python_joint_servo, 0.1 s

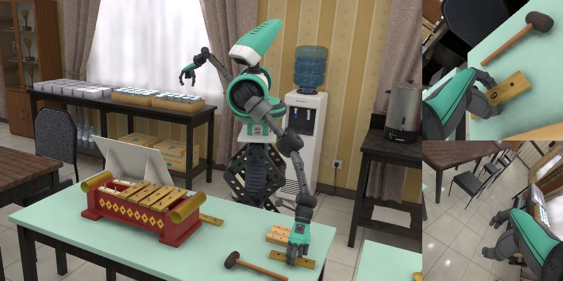R joints 44 63 -7 119 59 -104 37, 449 -346 464, 1 1 -100, 98 -19 1, 54, tips 15 12 125, 24 81 125, 7 81 126, -10 40 66, -21 39 59. L joints -46 8 80 62 74 -37 -33, -226 689 15, 0 0 -100, -19 -98 0, 42, tips 15 -17 125, 24 -74 126, 6 -74 126, -10 -40 66, -21 -39 60. Torso joints 322. Base. Camera -136 1982 867, 17 -94 -30, -98 -19 4
right.servo_j([0.768, 1.095, -0.120, 2.085, 1.034, -1.819, 0.654])
right.gripper.move(0.054)
right.move_thumb(0.015, 0.012, 0.125)
right.move_index(0.024, 0.081, 0.125)
right.move_middle(0.007, 0.081, 0.126)
right.move_ring(-0.010, 0.040, 0.066)
right.move_little(-0.021, 0.039, 0.059)
left.servo_j([-0.807, 0.148, 1.403, 1.086, 1.291, -0.651, -0.570])
left.gripper.move(0.042)
left.move_thumb(0.015, -0.017, 0.125)
left.move_index(0.024, -0.074, 0.126)
left.move_middle(0.006, -0.074, 0.126)
left.move_ring(-0.010, -0.040, 0.066)
left.move_little(-0.021, -0.039, 0.060)
torso.move(0.322)
base.move(0.000, 0.000, 0.000)

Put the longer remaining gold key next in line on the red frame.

right.gripper.move(0.053)
right.move_thumb(0.015, 0.013, 0.125)
right.move_index(0.023, 0.081, 0.125)
right.move_middle(0.007, 0.082, 0.126)
right.move_ring(-0.010, 0.040, 0.065)
right.move_little(-0.021, 0.040, 0.059)
left.servo_j([-0.806, 0.147, 1.402, 1.085, 1.291, -0.651, -0.571])
left.gripper.move(0.025)
left.move_thumb(0.017, -0.042, 0.118)
left.move_index(0.023, -0.061, 0.123)
left.move_middle(0.006, -0.063, 0.121)
left.move_ring(-0.010, -0.040, 0.063)
left.move_little(-0.021, -0.039, 0.057)
